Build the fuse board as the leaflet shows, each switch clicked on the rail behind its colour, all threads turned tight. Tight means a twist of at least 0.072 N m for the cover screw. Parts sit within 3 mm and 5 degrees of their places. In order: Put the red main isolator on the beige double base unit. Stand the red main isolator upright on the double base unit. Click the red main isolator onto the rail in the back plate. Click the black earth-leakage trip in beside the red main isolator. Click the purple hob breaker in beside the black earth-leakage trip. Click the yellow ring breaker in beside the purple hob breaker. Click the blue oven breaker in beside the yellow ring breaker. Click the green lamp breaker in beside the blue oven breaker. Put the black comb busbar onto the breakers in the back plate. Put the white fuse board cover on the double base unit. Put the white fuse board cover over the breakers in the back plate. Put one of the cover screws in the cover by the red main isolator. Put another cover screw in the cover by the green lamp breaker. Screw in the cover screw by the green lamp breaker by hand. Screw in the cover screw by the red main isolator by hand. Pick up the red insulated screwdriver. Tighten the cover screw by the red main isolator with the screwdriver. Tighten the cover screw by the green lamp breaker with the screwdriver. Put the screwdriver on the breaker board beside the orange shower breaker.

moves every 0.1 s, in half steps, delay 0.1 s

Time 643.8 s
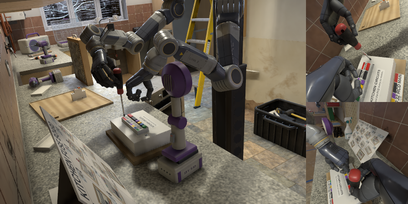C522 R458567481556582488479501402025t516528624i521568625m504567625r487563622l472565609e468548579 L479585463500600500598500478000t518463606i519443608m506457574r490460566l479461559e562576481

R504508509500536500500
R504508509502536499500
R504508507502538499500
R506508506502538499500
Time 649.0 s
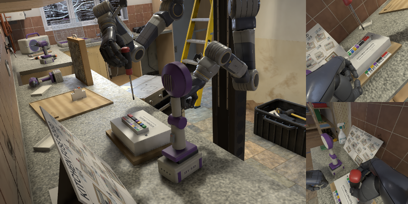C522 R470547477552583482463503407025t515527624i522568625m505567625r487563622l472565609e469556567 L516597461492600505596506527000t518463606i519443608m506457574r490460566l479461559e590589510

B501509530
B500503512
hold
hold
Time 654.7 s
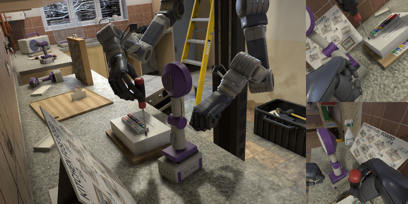C522 R481567441554583487473502404025t516527625i521568625m505567625r487563622l472565609e479553543 L529601429491599504593507536000t518463606i519443608m506457574r490460566l479461559e598585491

R502506503
R502508503
hold
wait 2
R502508506502508499500
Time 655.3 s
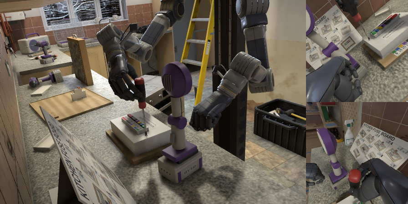C522 R481567441554583486473502404025t516527625i521568625m505567625r487563622l472565609e479553543 L529601429491599504593507536000t518463606i519443608m506457574r490460566l479461559e598585491

R501508509502522499500t501528490m500493498
R501506509501534502500
R504508509501536502500
R504508507502528499500
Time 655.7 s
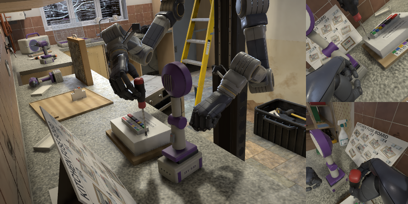C522 R481567441551583478459501409025t516527625i521568625m505567625r487563622l472565609e480557546 L529601429491599504593507536000t518463606i519443608m506457574r490460566l479461559e598585491

R503508505502514499500
hold
hold
hold
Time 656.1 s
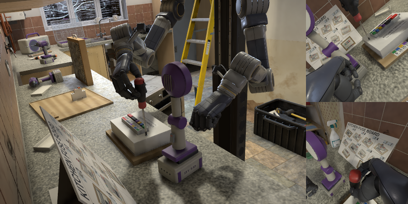C522 R481567441548583472448501415025t516527625i521568625m504567625r487563622l472565609e481560548 L529601429491599504593507536000t518463606i519443608m506457574r490460566l479461559e598585491

R500506504503508501500
R502508506503522501500
R505508508502532499500
R505508508502536499500
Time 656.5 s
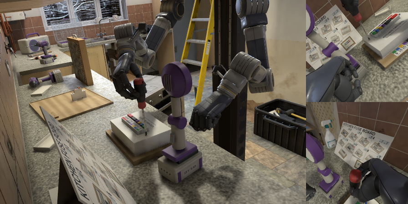C522 R481567442544583467439502421025t516527625i521568625m504567625r487563622l472565609e482561548 L529601429491599504593507536000t518463606i519443608m506457574r490460566l479461559e598585491

R507510507500536500500
R507508507501536502500
R506508506503536501500
R506510506502536499500
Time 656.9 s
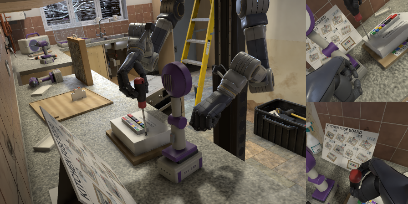C522 R481567442533583456420501441025t515527625i521567625m504567625r487563622l472565609e486565549 L529601429491599504593507536000t518463606i519443608m506457574r490460566l479461559e598585491

R506510506502538499500
R506510506503538501500
R508510505503536501500
R508510505502536499500
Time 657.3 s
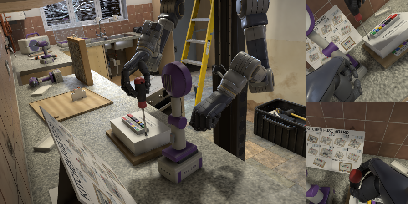C522 R482567442520583448406501465025t515527624i521567624m504567625r487563622l472565609e490566546 L529601429491599504593507536000t518463606i519443608m506457574r490460566l479461559e598585491

R506510506502538499500
R505510504504538500500
R507510503504536500500
R507510503502536499500
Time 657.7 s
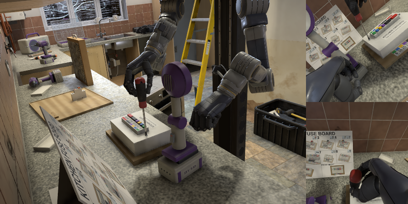C522 R482567443505583445400501492025t515527624i521567624m505567625r487563622l472565609e495564541 L529601429491599504593507536000t518463606i519443608m506457574r490460566l479461559e598585491

R505510504502538499500
R505510504502538499500
R505510504502538499500
R505510504502538499500
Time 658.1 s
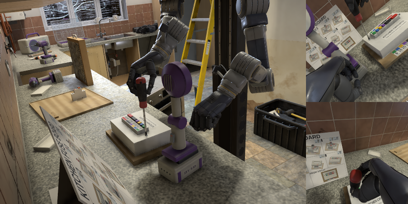C522 R483567443490583445402501519025t514527624i521567624m505567625r487563622l472565609e500560535 L529601429491599504593507536000t518463606i519443608m506457574r490460566l479461559e598585491

R506510501503538501500
R506510501503538501500t504528490i499482494m500491497
R502510503502528499500
R500510504502514499500
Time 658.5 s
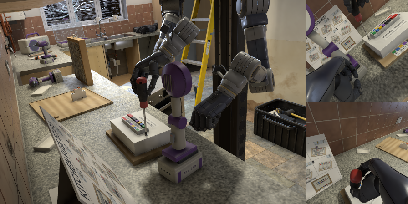C522 R484567442476583450410501544025t514527624i522567625m505568625r487563622l472565609e507553528 L530601429491599504593507536000t518463606i519443608m506457574r490460566l479461559e598585491

hold
hold
hold
R498504504502494499500 L499458503
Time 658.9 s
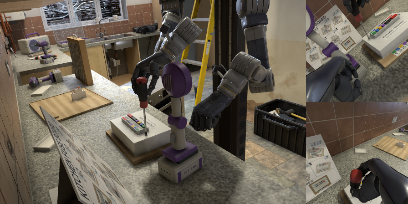C522 R484567443474583451412501547025t514528624i522567625m504568625r487563622l472565609e508551527 L529601429491599504593507536000t518463606i519443608m506457574r490460566l479461559e598585491

R498498504502488499500t506528490 L507420507498498504500
R498490504502492499500 L539426527491496515500
R499476506 L573450550486492526500
R502450506498500501500 L592466565481490534500
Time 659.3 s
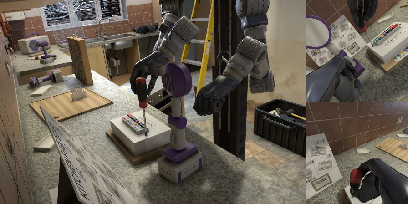C522 R483567442478584451409501542025t515527624i521568625m504568625r487563622l472565609e506553528 L535588432483598499591516537000t518463606i519443608m506457574r490460566l479461559e599586491

R504430507 L598474570480490535500
R501426509502498499500 L598478568480490535500
R498430516505496497500 L594482565480490535500
R491442541514488496500 L593484564480490535500
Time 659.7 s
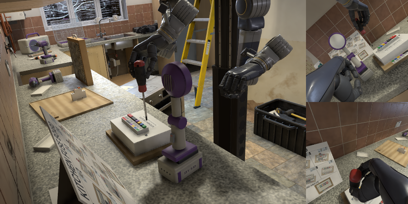C522 R484552444479584450409501541025t516527625i521568625m504567625r487563622l472565609e506547525 L555582446458589482580546540000t518463606i519443608m506457574r490460566l479461559e594589524

R491456568522478493500e485512510 L586484559477492531500e428476551
R492470569523478492500e534534509 L554490539486494519500e455486519
R494484561520482494500t502528490e573536503
R496494557521484496500e575528502 L504502502501502502500
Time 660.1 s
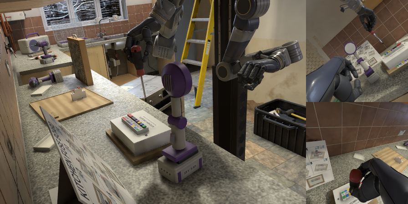C522 R482543457490592461404501527025t517527625i521568625m504567625r487563622l472565609e507548526 L569578455444577468567564537000t518463606i519443608m506457574r490460566l479461559e580584537

R493494559522482498500e568516502
R487492575528476496500e568508502 L501500502500500500500
R475496587534472497500e555502500 L500498504
R460504583538470499500e524502501
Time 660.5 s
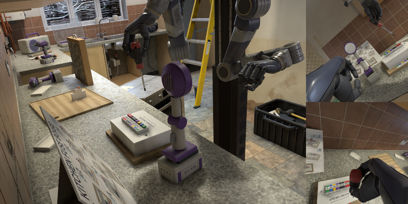C522 R481542472499598478401501511025t516527625i521568625m504567625r487563622l472565609e522552526 L569579455444577469567564537000t518463606i519443608m506457574r490460566l479461559e580584537

R446512571539468501500e506500501
R430522557537468502500e501500502
R422530548537470505500e502498499
R419532548536470508500e504500500
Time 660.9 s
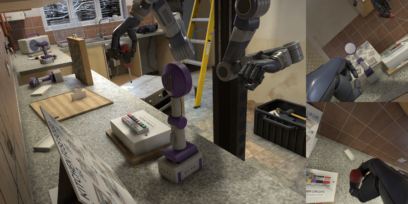C522 R467545487501600506401501487025t516527625i521568625m504567625r487563622l472565609e525553526 L569579455444577469567564537000t518463606i519443608m506457574r490460566l479461559e580584537

R421530547534468509500e497504502
R421530547534468512500e478516510
R419532545533470514500e464530518
R418532546531470515500e463536524
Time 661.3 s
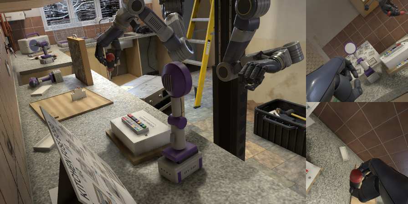C522 R449552497490594531407501464025t516527625i521568625m504567625r487563622l472565609e524554527 L569579455444577469567564537000t518463606i519443608m506457574r490460566l479461559e580584537

R421532547531470515500t501528490
R422532548531470518500
R423532547529468522500e465550549
R423532547527468523500
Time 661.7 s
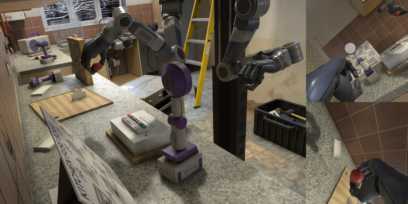C522 R430560508469582548417502444025t515527625i521568625m504567625r487563622l472565609e516562533 L569579455444577469567564537000t518463606i519443608m506457574r490460566l479461559e580585537

R423534550525470524500
R423534550525470524500
R436528541520474520500
R469514522509486511500
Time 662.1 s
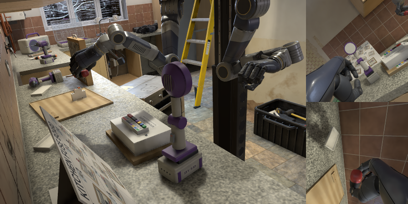C522 R412566519445564553432502427025t515527625i521568625m504567625r487563622l472565609e510573546 L569579455444577469567564537000t518463606i519443608m506457574r490460566l479461559e580584537

R494502506
R503498501499498503500
hold
hold
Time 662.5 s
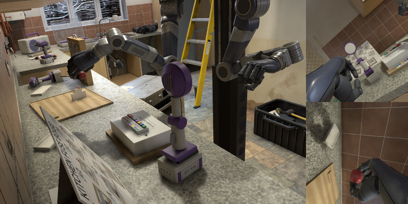C522 R409568520440561552435501424025t515527625i521568625m504567625r487563622l472565609e509576549 L569579455444577469567564537000t518463606i519443608m506457574r490460566l479461559e580584537

hold
R501498502
L502498503
R503500501 L502498503
hold
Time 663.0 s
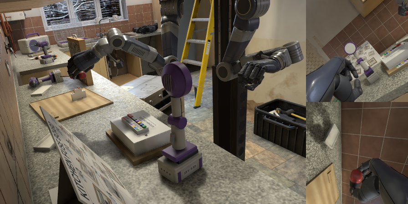C522 R409568520440561551435501424025t515527625i521568625m504567625r487563622l472565609e509576550 L569579455444577469567564537000t518463606i519443608m506457574r490460566l479461559e580584537

R501498502
hold
hold
B496495492
B487485476
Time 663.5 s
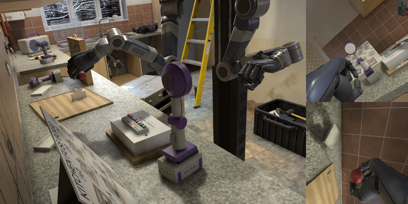C522 R409568520440561551435501424025t515527625i521568625m504567625r487563622l472565609e509576549 L569579455444577469567564537000t518463606i519443608m506457574r490460566l479461559e580584537

B478475459
B471468447
B468464442
B469466444
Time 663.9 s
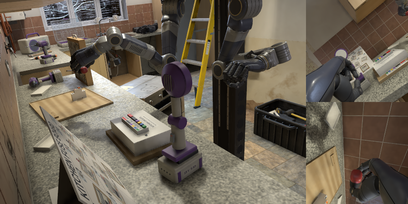C522 R405568544445561557429501430025t515527624i521568625m504567625r487563622l472565609e508576570 L559579465441577474570564531000t518463606i519443608m506457574r490460566l479461559e576584550

B475472454
B484482470
hold
hold
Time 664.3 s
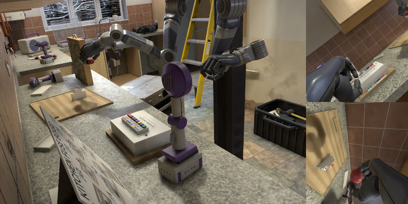C522 R404568593454562564419500442025t515527625i521568625m504567625r487563622l472565609e509576596 L543578491438576483574564519000t518463606i519443608m506457574r490460566l479461559e574584566

hold
hold
hold
hold
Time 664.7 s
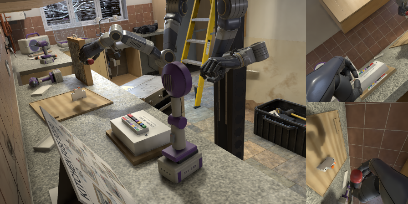C522 R404568590455561565418501442025t515527624i521568625m504567625r487563622l472565609e509576595 L543579488438577484574564519000t518463606i519443608m506457574r490460566l479461559e574584566

hold
hold
hold
hold
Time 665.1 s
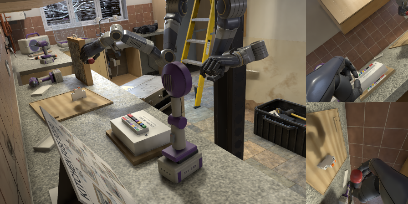C522 R404568593455561565418501442025t515527625i521568625m504567625r487563622l472565609e509576596 L543578490438577484574564519000t518463606i519443608m506457574r490460566l479461559e574584566

R504534500
R506572501
R506586501
R506584498
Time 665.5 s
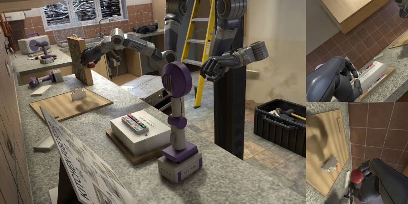C522 R404573592455561565418501442025t515527624i521568625m504567625r487563622l472565609e511578599 L543579489438577484574564519000t518463606i519443608m506457574r490460566l479461559e574584566

R505586497
R505584497498498501500
R505582497
R505578497
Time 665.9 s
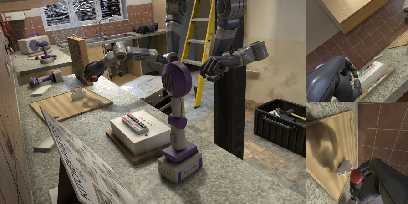C522 R405593591455561565418501442025t515527624i521568625m504567625r487563622l472565609e516583606 L543579490438577484574564519000t518463606i519443608m506457574r490460566l479461559e574584566

R504566500
R503554501
R501542502
R501534502
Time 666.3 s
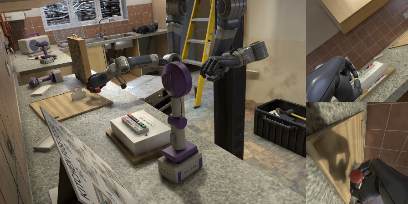C522 R406609591454561564419500442025t515527624i521568625m504567625r487563622l472565609e518584609 L543578490438577484574564519000t518463606i519443608m506457574r490460566l479461559e574584566

R503526501
R503518501
R503510501
hold
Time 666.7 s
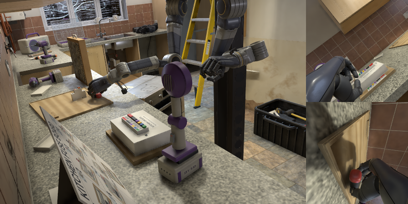C522 R406617591454561564419500442025t515527625i521568625m504567625r487563622l472565609e518585610 L543579490438577484574564519000t518463606i519443608m506457574r490460566l479461559e574584566

R501500502
Rt503528490m501491496
Rt502522493i499486496m501493497
Rt501508498i499495499m500498499
R501494502t500499500i500501500m500501500r500501500l500501500 L501500502
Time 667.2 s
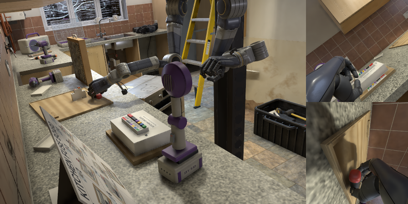C522 R406617590454561564419500442025t515527624i521568625m505567625r487563622l472565609e518585610 L543579490438577484574564519000t518463606i519443608m506457574r490460566l479461559e574584566

R501466502t500498500i500502500m500502500r500503500l500503500
R501436502t500497500i500503500m500503500r500504500l500504500e500496486
R503422501t500496500i500504500m500504500r500505500l500505500
R504420502t500489499i500511500m500510500r500513500l500514500
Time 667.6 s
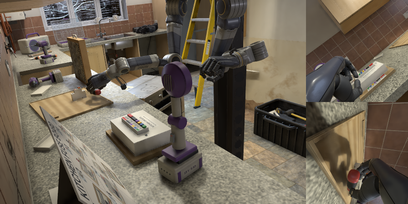C522 R405610591454561564419500442031t515524625i521571625m504570625r487565622l472568609e519584609 L543579490438577484574564519000t518463606i519443608m506457574r490460566l479461559e574584566

R508420505497500499500i500508500r500513500
R519424511491498501500t500494500i500504500
R546440530477492501500
R572458549463486498500
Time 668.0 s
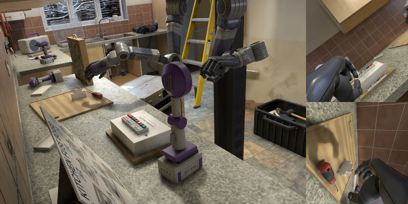C522 R409591592453565560420496440050t515514624i521579625m504579625r487579622l472582609e518584607 L543579489438577484574564519000t518463606i519443608m506457574r490460566l479461559e574584566

R587470558457482497500
R592478562456480498500
R592482562453482497500
R591482560453482497500
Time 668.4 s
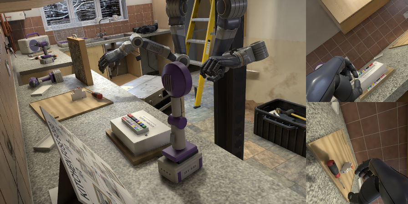C522 R428586603447580528429477434050t515514624i521579625m504580625r487580622l472582609e531589627 L543579490438576484574564519000t518463606i519443608m506457574r490460566l479461559e574584566

R583484556457482497500
R579486552459484495500e596460600
R574488548462484496500e594446594
R568490547465486497500
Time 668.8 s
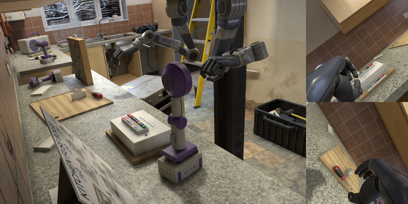C522 R446582613447585494438457435050t515514624i521579625m504580625r487580622l472582609e552584650 L543579490438577484574564519000t518463606i519443608m506457574r490460566l479461559e574584566

R563492545466488496500e585436555
R564492547466488496500e578450509
R565494549465488497500e568472466
R561492544467488497500e550484456
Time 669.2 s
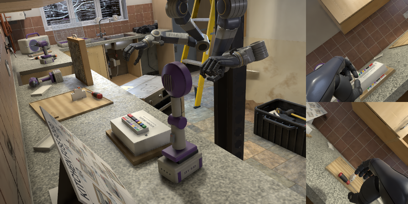C522 R461580621451581467443442442050t515514624i521579625m504580625r487580622l472582609e571571661 L543579490438577484574564519000t518463606i519443608m506457574r490460566l479461559e574584566

R536494527480492499500
hold
hold
hold
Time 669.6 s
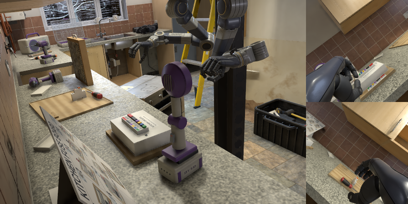C522 R467578625453576455446435446050t515514624i521579625m504580625r487580622l472582609e578569655 L543579490438576484574564519000t518463606i519443608m506457574r490460566l479461559e574584566

hold
hold
hold
hold
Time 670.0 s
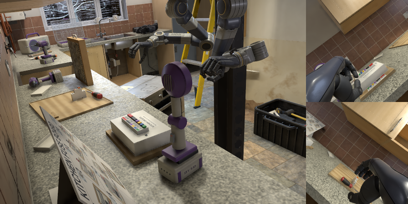C522 R467579625454576455446436446050t515514624i521579625m504580625r487580622l472582609e577569656 L543579490438577484574564519000t518463606i519443608m506457574r490460566l479461559e574584566

hold
hold
hold
hold
